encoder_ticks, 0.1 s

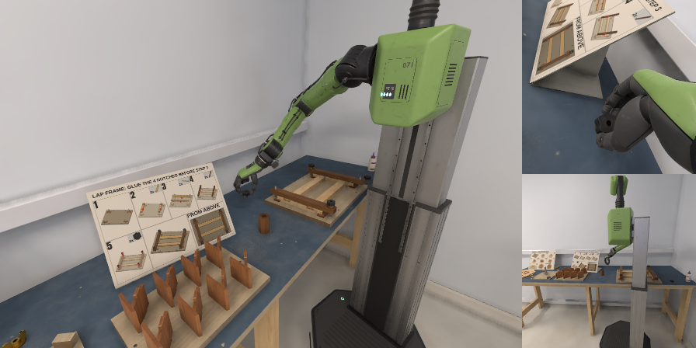R joints -39 60 108 -45 79, 329 -471 113, 5 -10 -99, 86 -50 9, 30, tips 15 24 124, 23 69 125, 6 70 125, -10 43 55. Torso joints 876. Base. Camera 829 315 567, -55 -74 -37, -79 61 -3
1602,2735,3282,1541,2946,30,15,24,124,23,69,125,6,70,125,-10,43,55,876,0,0,2048

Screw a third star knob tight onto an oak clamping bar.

1601,2736,3282,1540,2947,15,16,36,122,23,63,123,6,63,123,-10,43,55,876,0,0,2046
